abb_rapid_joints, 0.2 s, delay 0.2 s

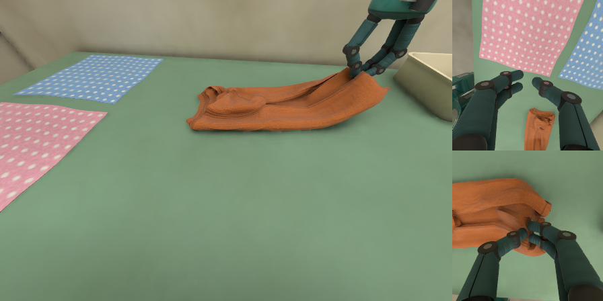R joints 81 60 -77 81 -89 79 -53, 534 -277 90, 1 0 -100, 3 -100 0, 0, tips 0 -8 143, 12 8 145, -12 8 145. L joints 99 91 -91 112 -77 79 43, 404 356 201, 0 0 -100, 100 7 0, 14, tips 0 16 146, 12 -15 147, -12 -15 147. Torso joints 482. Base. Head 0 49. Camera 186 0 235, 66 0 -75, 0 -100 0
T_ROB_R: MoveAbsJ [80.9,59.6,-76.6,81.0,-89.4,78.8,-53.2], vmax, fine, tool0;
T_ROB_R: g_MoveTo 0.0;
T_ROB_R: Set_thumb [0.0,-8.0,143.4];
T_ROB_R: Set_index [11.5,7.9,145.2];
T_ROB_R: Set_middle [-11.5,8.3,144.7];
T_ROB_L: MoveAbsJ [99.1,91.4,-91.3,112.3,-76.6,78.7,43.2], vmax, fine, tool0;
T_ROB_L: g_MoveTo 13.9;
T_ROB_L: Set_thumb [0.0,15.9,145.5];
T_ROB_L: Set_index [11.5,-14.8,147.0];
T_ROB_L: Set_middle [-11.5,-15.4,146.6];
Set_torso [482.5];
Set_base [0.0,0.0,0.0];
Set_head [0.1,48.8];

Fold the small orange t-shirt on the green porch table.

T_ROB_R: MoveAbsJ [84.6,58.0,-75.6,82.6,-88.3,82.4,-49.3], vmax, fine, tool0;
T_ROB_R: g_MoveTo 0.3;
T_ROB_R: Set_thumb [0.0,10.0,133.4];
T_ROB_R: Set_index [11.5,-5.9,138.8];
T_ROB_R: Set_middle [-11.5,-5.4,138.5];
T_ROB_L: g_MoveTo 13.4;
T_ROB_L: Set_index [11.5,-14.7,147.0];
T_ROB_L: Set_middle [-11.5,-15.5,146.7];
Set_base [0.0,-0.2,0.0];
